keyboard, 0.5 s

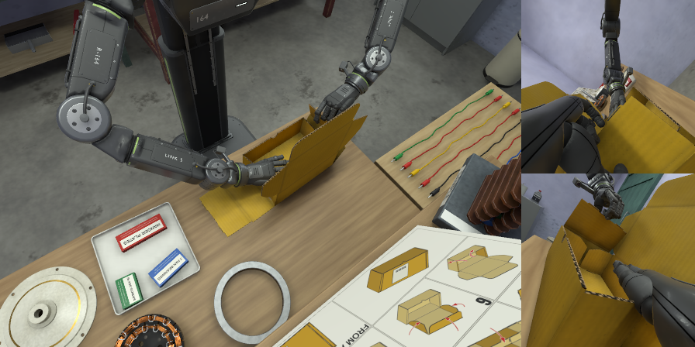R 80 759 412, 42 87 26, 89 -45 8, 23, tips 41 89 62, 23 120 82, 3 129 86, -15 121 82, -33 103 72. L 218 652 527, -23 90 -36, 73 40 55, 34, tips 15 -7 93, 13 -71 93, 5 -37 62, -8 -33 56, -18 -33 50. Base. Camera 778, 5 88 48, 100 -6 0

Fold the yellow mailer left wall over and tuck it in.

R> x1 thumb -2 2 0 little 0 0 -1 L> d82 f1 w74 k1 q6 j3 x1
